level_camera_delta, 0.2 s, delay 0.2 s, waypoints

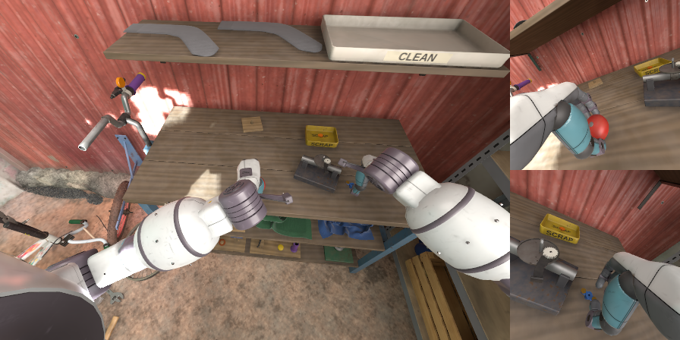R 354 604 405, -1 100 1, 54 0 84, 15, tips 24 33 133, 26 84 135, 8 54 93. L 3 580 390, 13 95 27, 18 24 -95, 50, tips 22 -22 153, 34 -92 154, 9 -93 154. Base. Camera 1438, 0 79 61, 100 0 0

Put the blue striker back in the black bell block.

R496514510500517499501t500499500i499500500m500500500 L500500500500501501486t502474495i499512498m500512497 B500500500
